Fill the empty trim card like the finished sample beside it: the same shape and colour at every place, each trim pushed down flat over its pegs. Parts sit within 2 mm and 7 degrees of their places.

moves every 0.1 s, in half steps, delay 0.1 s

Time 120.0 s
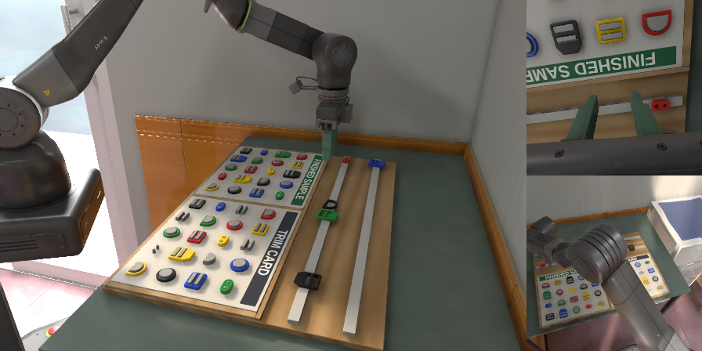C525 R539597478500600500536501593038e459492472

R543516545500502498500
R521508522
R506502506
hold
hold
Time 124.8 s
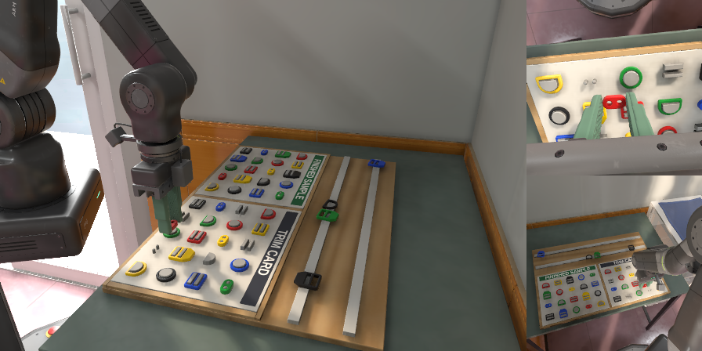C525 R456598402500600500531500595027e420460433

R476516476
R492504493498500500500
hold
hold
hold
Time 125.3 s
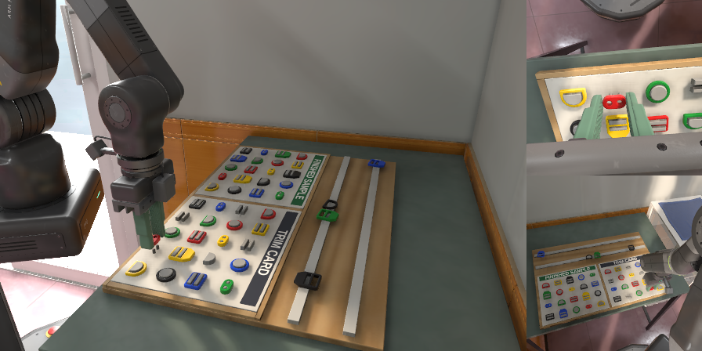C525 R452601398500600500530500595027e421461428

hold
R500500502
hold
R500500502
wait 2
R498506502
R498512502
R500514502
R500514502
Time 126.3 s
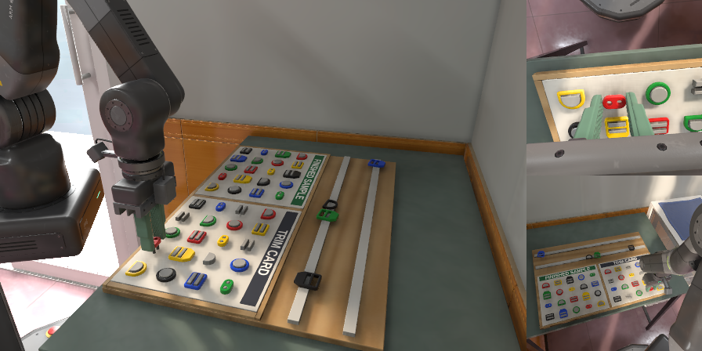C525 R452603398500600500530500595027e422461428

R498514502
R498514500
hold
hold
R500502502500500500510
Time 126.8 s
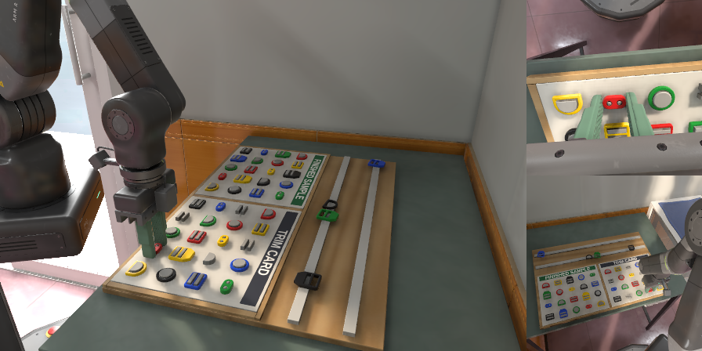C525 R452606398500600500530500595027e425463427

R500500502500500500509
hold
R498498500
R498498500
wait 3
R500486502
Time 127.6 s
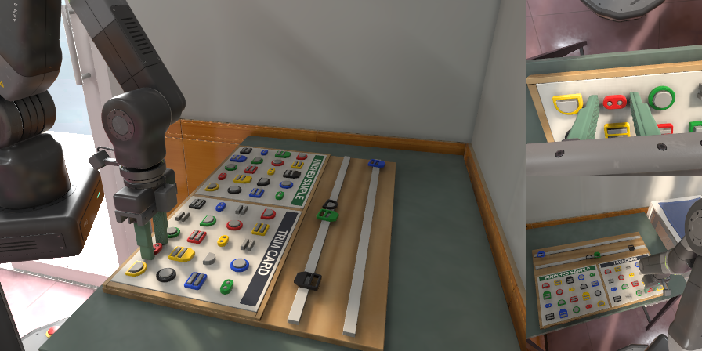C525 R452606398500600500530500595036e425463427

R504472502500498500512
R519462509500488500500
R545462517500474500500
R578472526500458500500
R606484534500444500500
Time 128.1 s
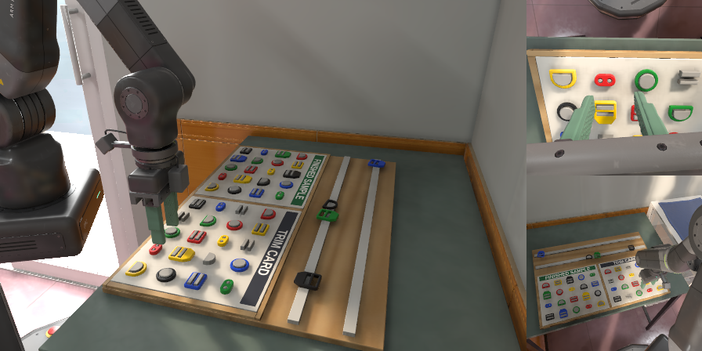C525 R459598400500600500516500599048e421460430

R616494538500438500500
R615498540500438500500
R615498540502438498500
R616498538502438498500
R616498538500438498500
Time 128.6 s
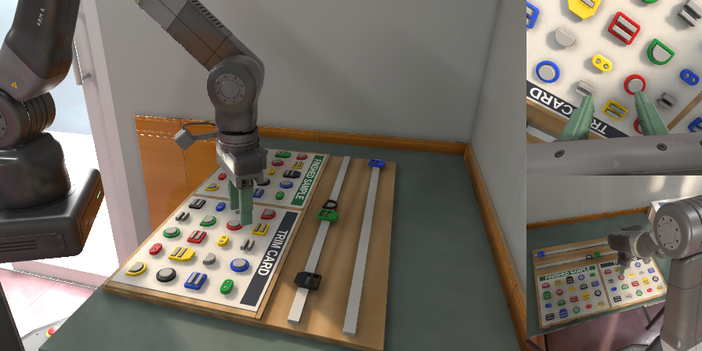C525 R491596411500600500458500591048e435467436

R616500538500438498500
R614502538500438500500
R610504538500442500500
R590510531500452498500
R563516521502466498500
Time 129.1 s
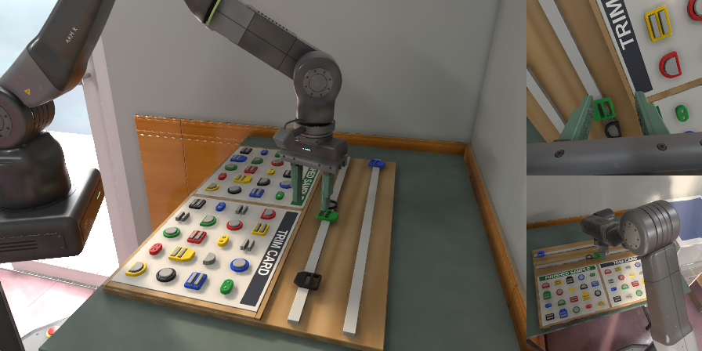C525 R523597421499600500416499554048e452480442

R531510510502482498500
R508502505500494498500
hold
hold
hold
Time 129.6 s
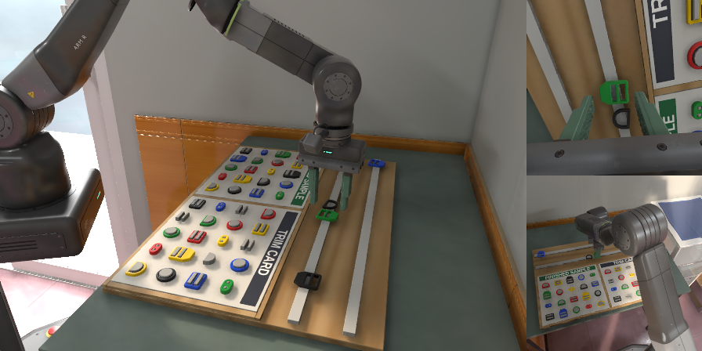C525 R529600423500600500410500543048e457486443

hold
hold
R496498500
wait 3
R498514500
R500530500
R500528500
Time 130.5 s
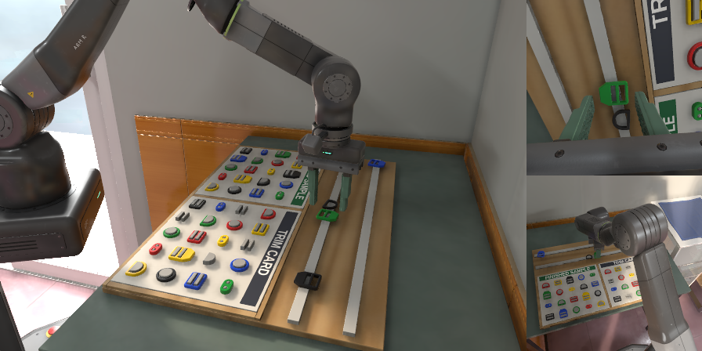C525 R529601423500600500410500543048e458486443

R500516500
hold
R498502502
R498498502500500500481
hold
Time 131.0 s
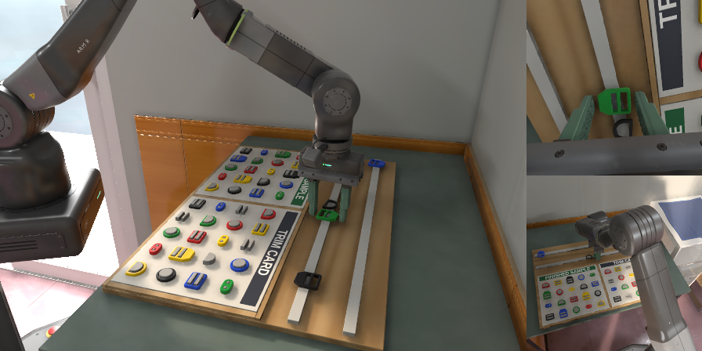C525 R529605423500600500410500543048e460489443

R498498500
hold
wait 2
R498486500
R494474502
R474466504500498500500
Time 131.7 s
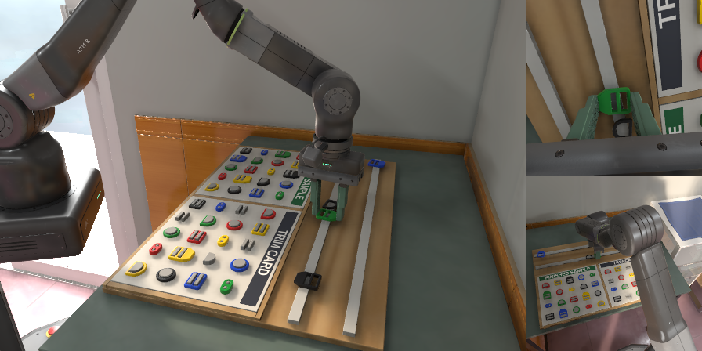C525 R529604423500600500410500543037e459488443

R449464508500494500500
R415472514500492500500
R386486520500490500500
R374496521500488500500
R378504521500488502500
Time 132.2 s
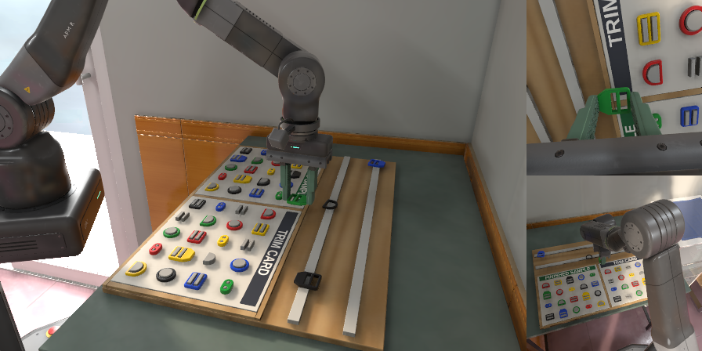C525 R511597426500600500407500538037e446475444

R401514517500490502500
R429522511
R464516505500498500500
R488504501500498500500
hold
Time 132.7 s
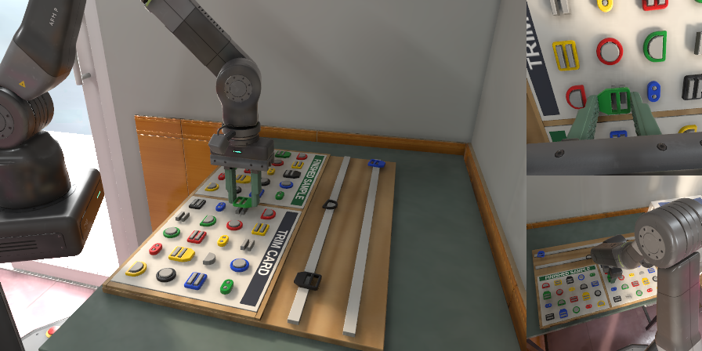C525 R489601429500600500405500531037e436468446

hold
R500506502
R498514502
R498514500
R498512500
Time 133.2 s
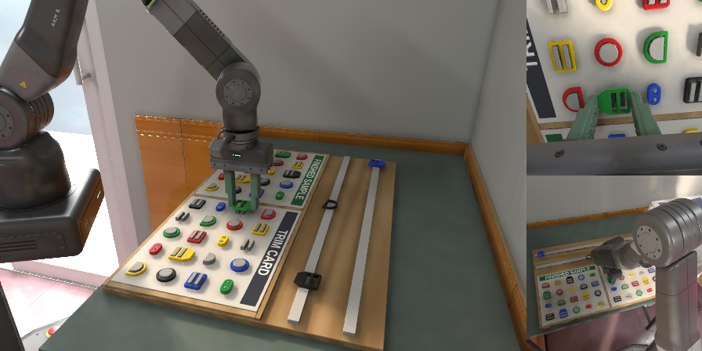C525 R488603429499600500405499530037e438468446

R498512500
R498514502
R498508502
hold
hold
R498500500500500500510
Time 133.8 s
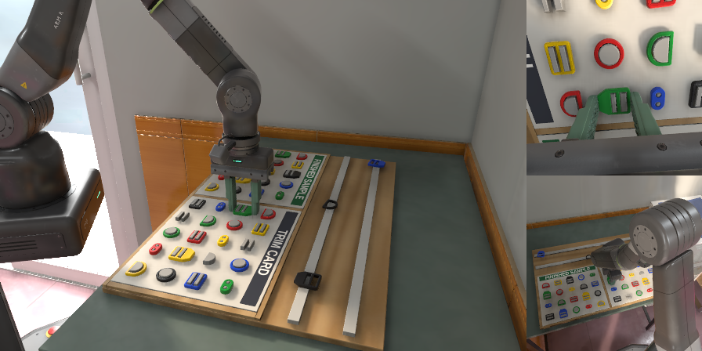C525 R489606429500600500405500530037e440470446

R498498500500500500509
hold
hold
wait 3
R498486502
R500472502500500500490
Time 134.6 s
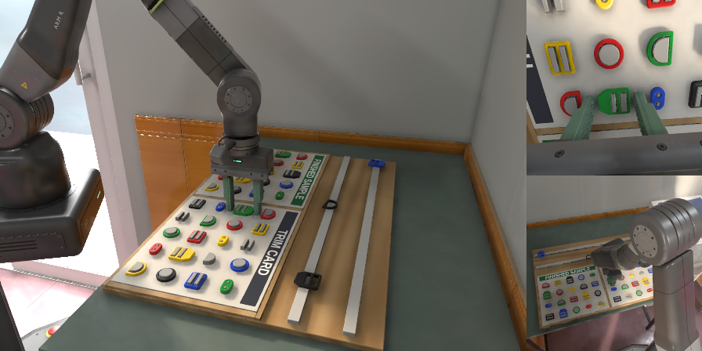C525 R489606429500600500405500530046e440470446

R516462501500502500500
R540460503500506500500
R566472507500510500500
R588484508500512500500
R598492509500514500500
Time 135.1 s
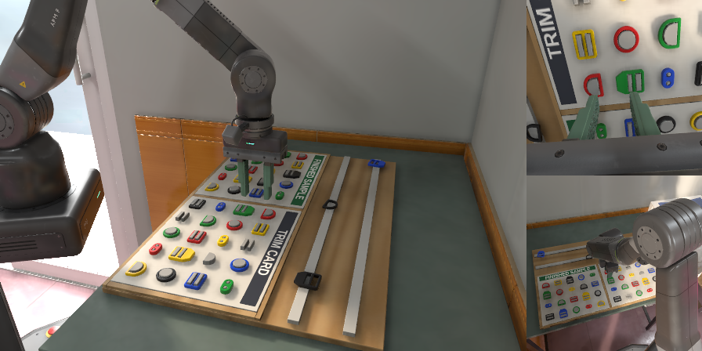C525 R497597430500600500406500534036e439469447

R600498509500514498500
R598502509500514498500
R594504509500514498500
R576510507500512500500
R554516506500508500500
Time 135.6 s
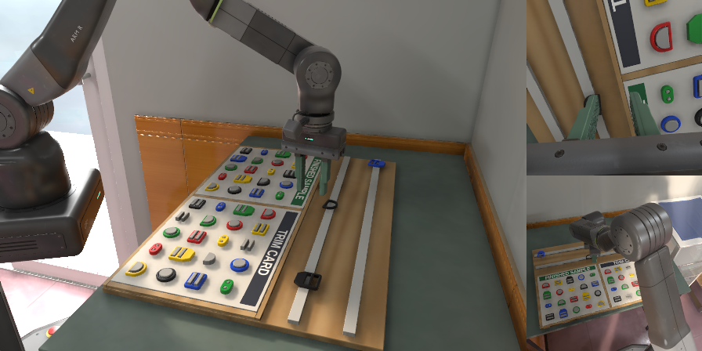C525 R525597433500600500411500546036e453481448

R528510504
R506502502
R498498500500500498500
R498498500
R498500500
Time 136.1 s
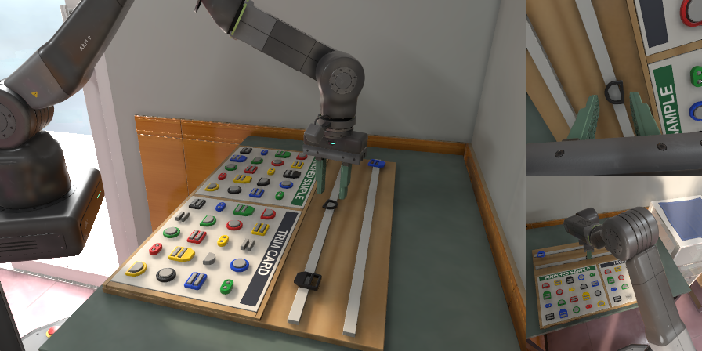C525 R532599433500600500413500550036e458487448

R498514502
R498530500
R498528500
R498518500
hold
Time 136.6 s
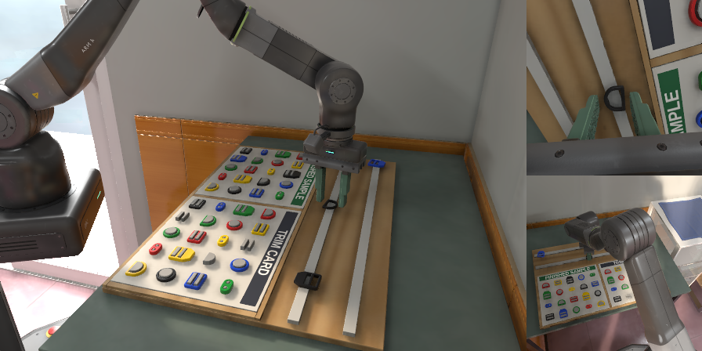C525 R532604433500600500413500550036e460489448

hold
R498498500500500500481
hold
hold
hold
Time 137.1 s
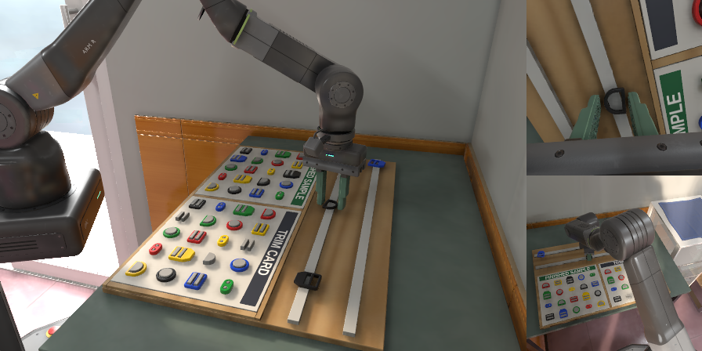C525 R532605433500600500413500550025e461490448

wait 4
R498486502
R494474500
R479466486500498500500
R458466467500496500500
R430472445500494500500
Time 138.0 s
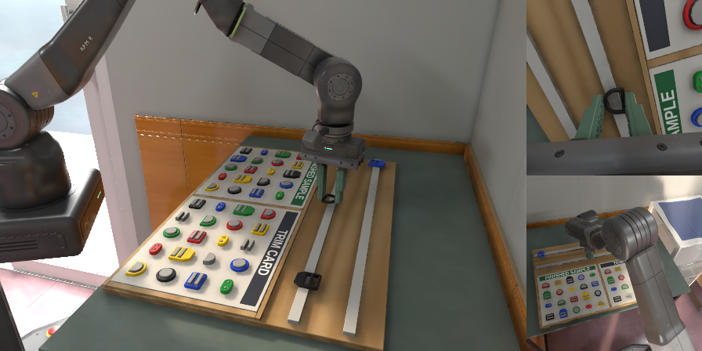C525 R530601432500600500413500549025e458486448

R407484429500490500500
R395494422500488500500
R395498420500488500500
R397498420500490502500
R397498422498490502500
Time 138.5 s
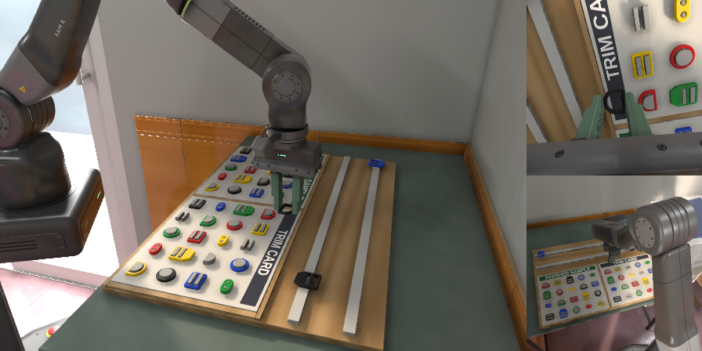C525 R506597413500600501409500541025e444474438

R395502422498488500500
R399506425500488500500
R418514440500492502500
R441522458498494502500
R470516478
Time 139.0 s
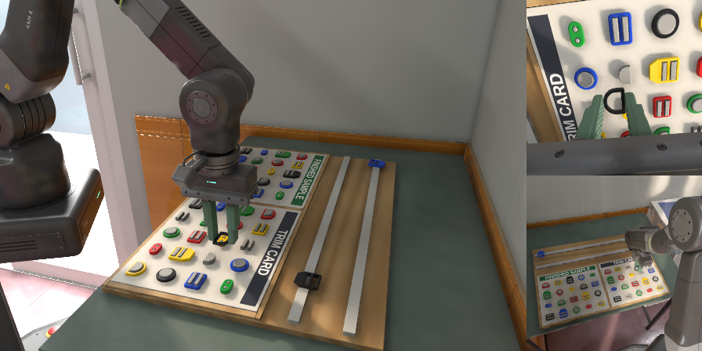C525 R480599393500600501405500532025e433468426

R490504495
hold
hold
hold
hold
R498506500
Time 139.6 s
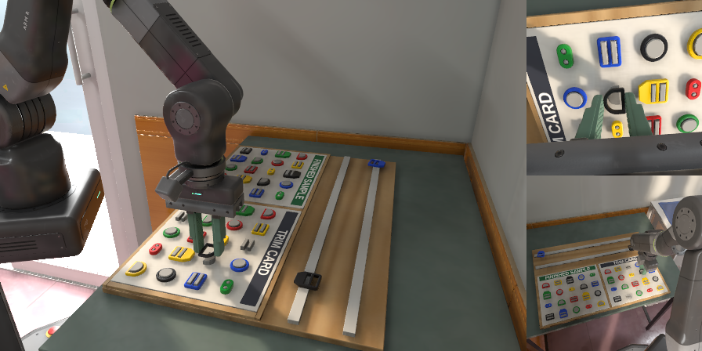C525 R476601390499600500405499530025e433468425

R498512500500498500500
R498514502
R498512502
R498514502
R498514502
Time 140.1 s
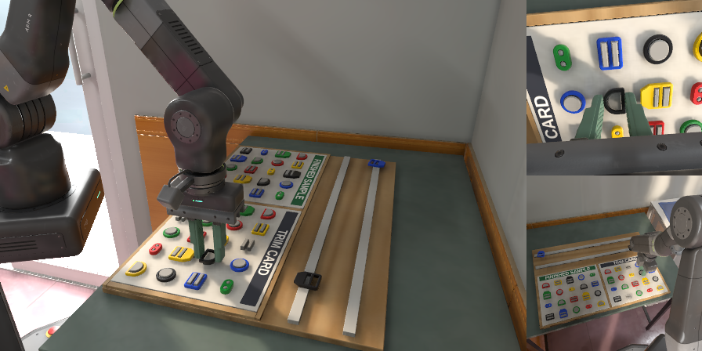C525 R476604390500600500404500529025e435470424

R498508502
hold
hold
R498500502500500500510
R498498502500500500509
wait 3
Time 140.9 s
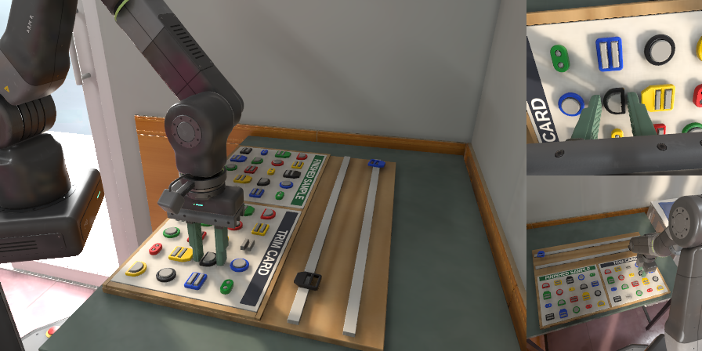C525 R476606390500600500404499529035e436470423

R498498500
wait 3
R498486502
R502472504500500500509
R515462517500508500500
R532460534500518500500
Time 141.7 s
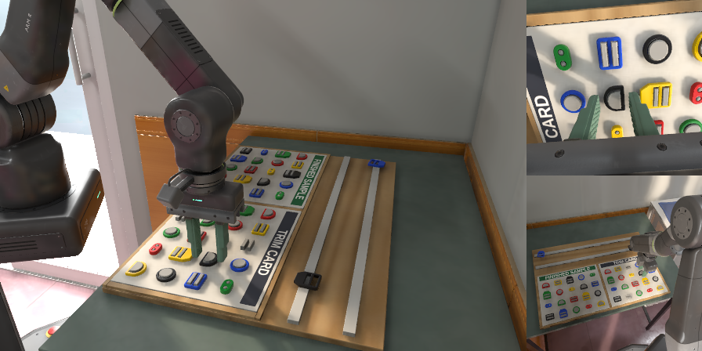C525 R476603390500600500404499529034e434469424

R554470558500530500500
R573484577500542500500
R580494586500546500500
R580496588500546500500
R580498586500546498500
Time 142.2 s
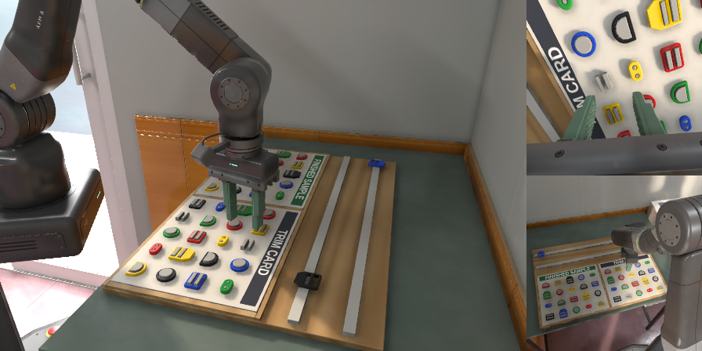C525 R492596406499600500418499557043e437469434

R580500586500546498500
R582498584500546498500
R580498584500546500500
R580498584502546500500
R580498586502546498500
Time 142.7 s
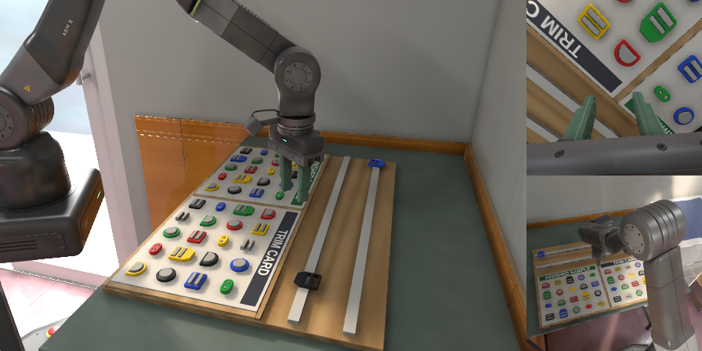C525 R515596430499600500450500587043e448476447

R580498586500546498500
R580500584500546498500
R580500584500546498500
R580498584500546500500
R580498584500546500500
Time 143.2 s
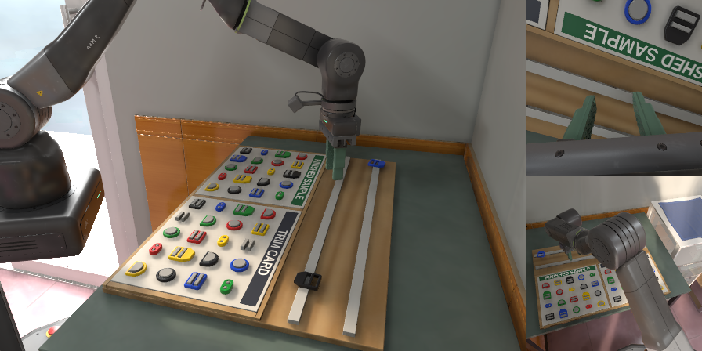C525 R538596454500600500492500600043e459489459

R580500584502546498500
R580500584502546498500
R578504580500544498500
R563512565500536498500
R545516547500526498500
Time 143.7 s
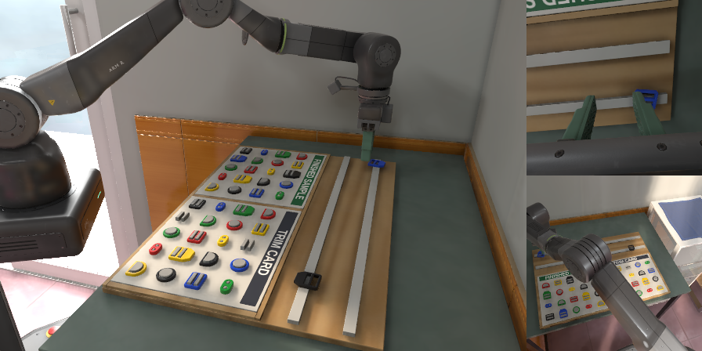C525 R561597477499600500535501593043e472513471

R522508524500514498500
hold
hold
hold
R500498498
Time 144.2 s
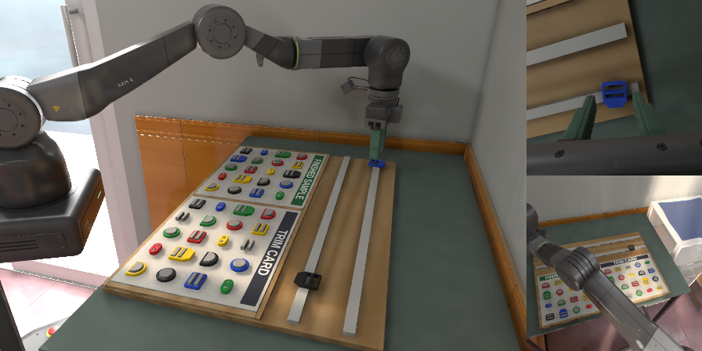C525 R567599483500600500547500588043e476525475

hold
R498508500
R496524502502498500500
R496530502500496500500
R498522500
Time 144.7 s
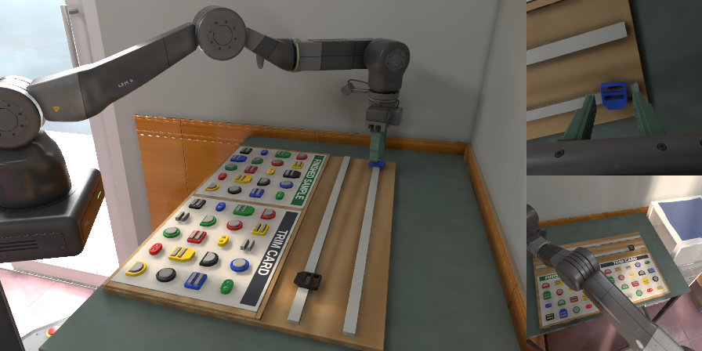C525 R567602484500600500546500589043e476526475

R498512500
hold
hold
R498498498502500500481
hold
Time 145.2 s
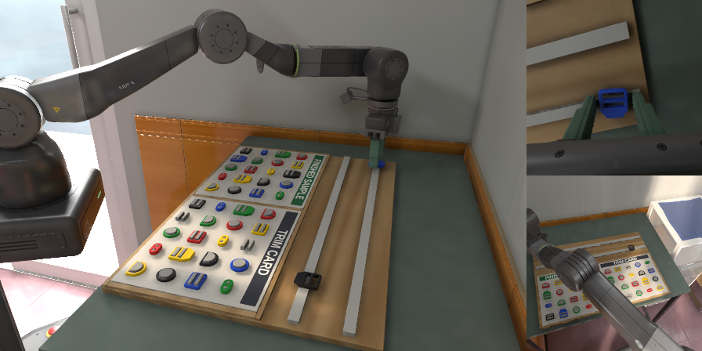C525 R567605484500600500545500589043e476528475

R498498500500500500500
hold
hold
hold
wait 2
R496486498
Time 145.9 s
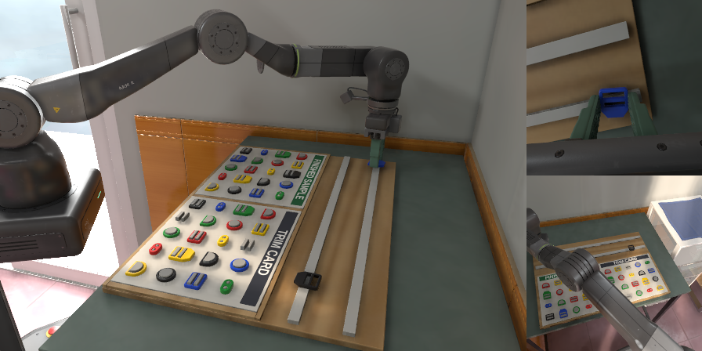C525 R567605484500600500545500589032e477528475

R494474496
R479464488
R456464477500498500500
R427470461500496500500
R404484447500496500500
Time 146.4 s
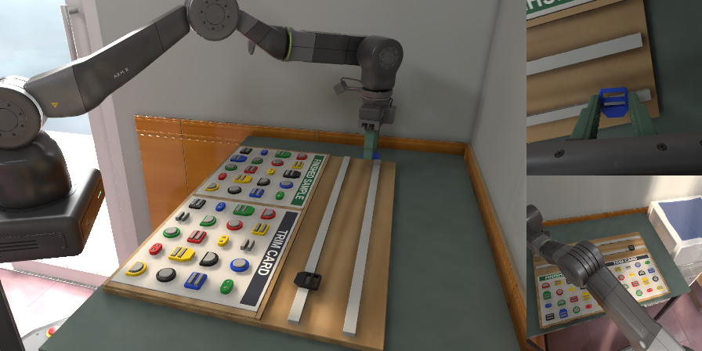C525 R560598480500600500544500590032e473516473

R392492440500496500500
R390498438500496502500
R390500440500496502500
R388500440500494502500
R388500438
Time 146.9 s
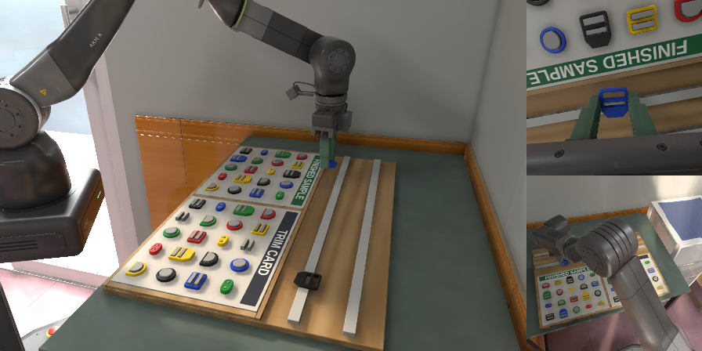C525 R531597464500600501540499591032e457487465

R388500440498496502500
R390498440498494502500
R390498440
R390500440500496500500
R390500440500494500500
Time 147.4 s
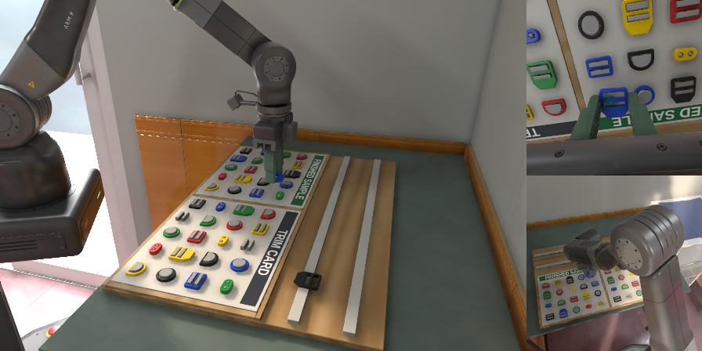C525 R501597447500600500536500593032e441471456

R390498440
R392498440500496502500
R392502442500494502500
R394506442
R411514451498496500500
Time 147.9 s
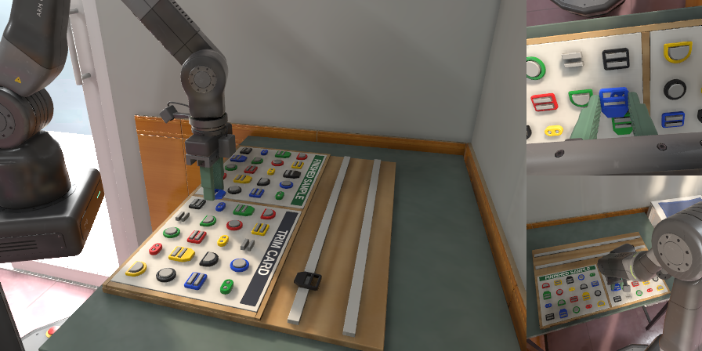C525 R471598431500600501532499595032e426461447

R436522465
R465516483
R488506495
hold
hold
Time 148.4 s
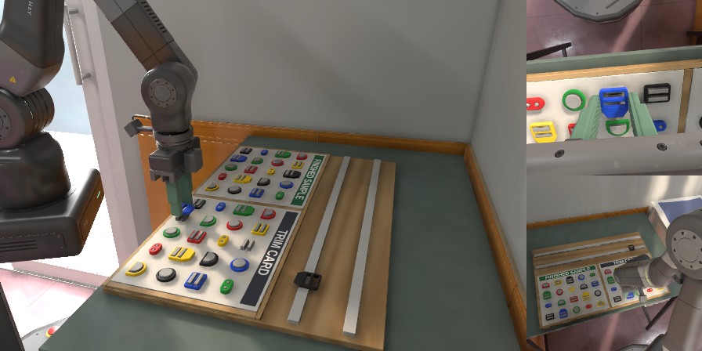C525 R459601424500600500530500595032e422460443

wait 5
R500506500500498500500
R500514500
R500516500
R500514502
R498512502
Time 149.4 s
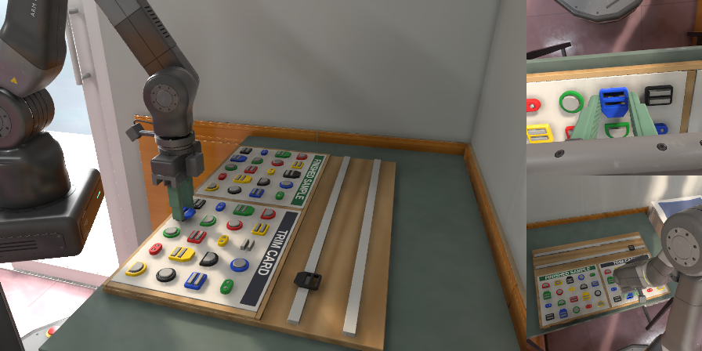C525 R460604424500600500529500596032e425461443

R498512500
R498508500
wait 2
R500502500500500500510
R500500500500500500509
hold
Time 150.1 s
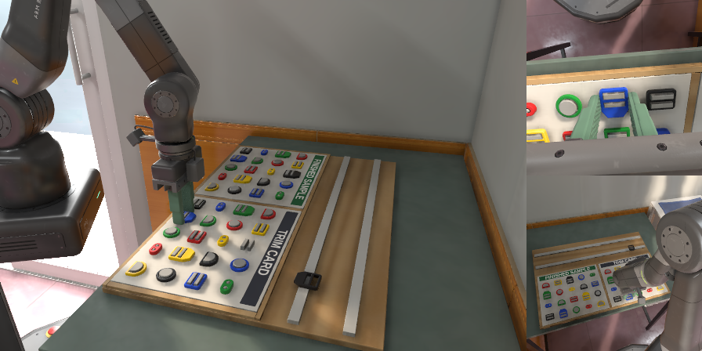C525 R460606424500600500529500596032e428462443

R498498500
hold
hold
hold
hold
R500488502
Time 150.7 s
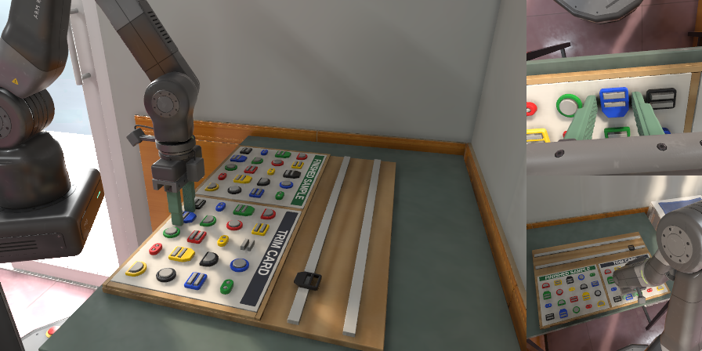C525 R460606424500600500530500596041e427462443

R502474498500498500507
R513462487500486500500
R530460470500474500500
R556470450500456500500
R575484435500440500500
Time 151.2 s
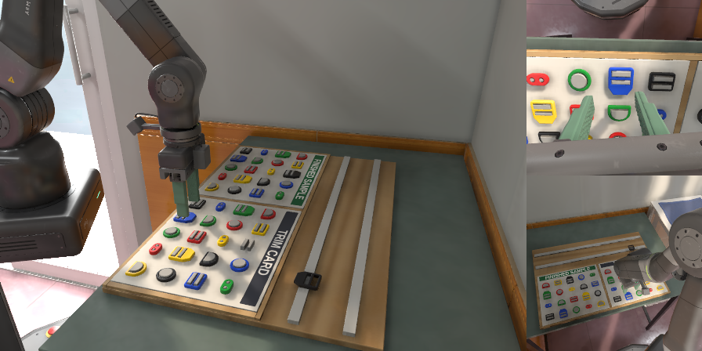C525 R465597419500600500515500599048e422460442

R583494428500434500500
R582498426500434500500
R581500428500434500500
R581500428500434498500
R581500428498434498500
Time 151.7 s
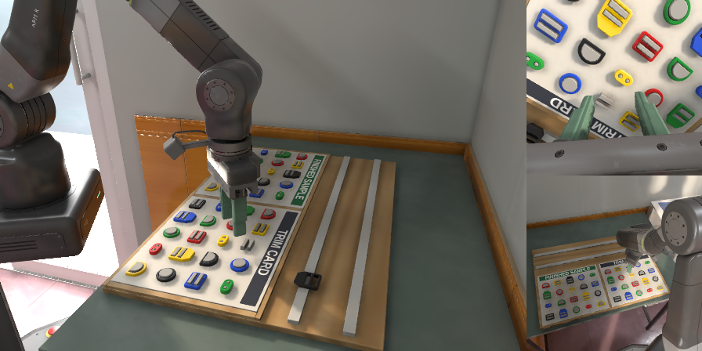C525 R488596399499600501454499589048e434467432

R581498428498434498500
R581500430500432498500
R577504431500436498500
R562512444498448500500
R543516459498462500500
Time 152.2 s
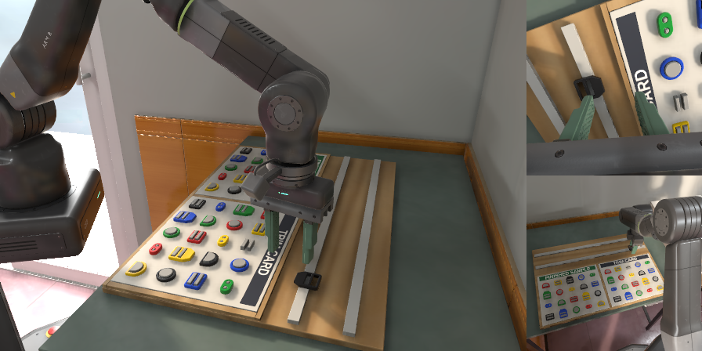C525 R510598380500600501411499546048e448481421

R521510481498480498500
R506502496
hold
R498498502500500500500
hold
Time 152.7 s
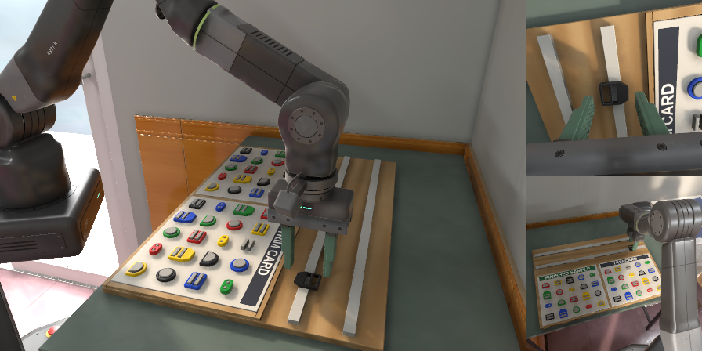C525 R515600376500600500406500534048e452486417

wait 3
R498496502
R496496502
hold
R498498502
hold
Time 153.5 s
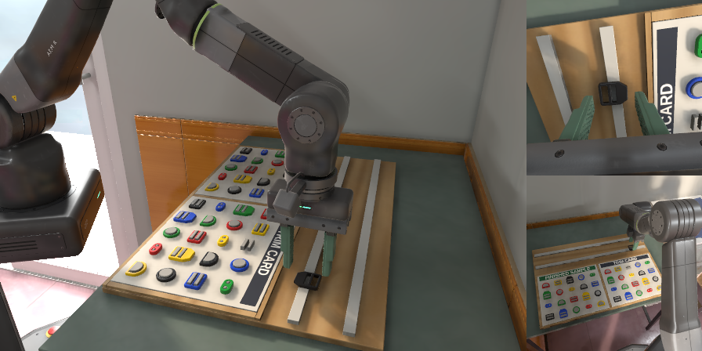C525 R515599376500600500406500534048e452486417

hold
R498514502
R500530502
R500528500
R500516500
R498506502
hold
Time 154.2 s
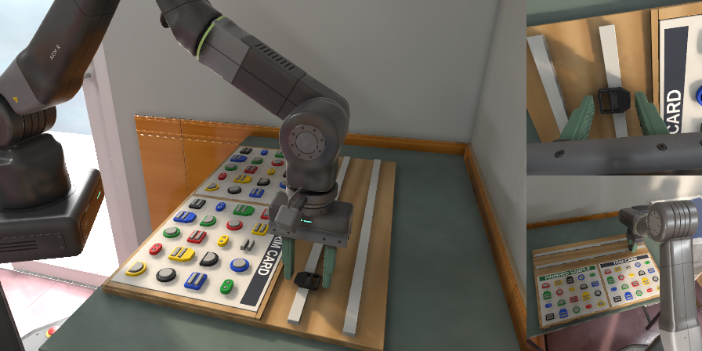C525 R515605376500600500406500534048e454489417

hold
R498498502500500500481
hold
hold
hold
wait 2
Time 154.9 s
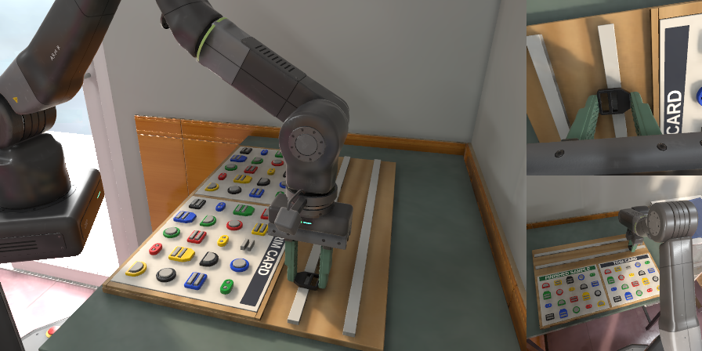C525 R515605376499600500406499534037e455489417

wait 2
R498486500
R498474502500504498500
R494466506500516498500
R489466509500532500500
R485472515500554500500
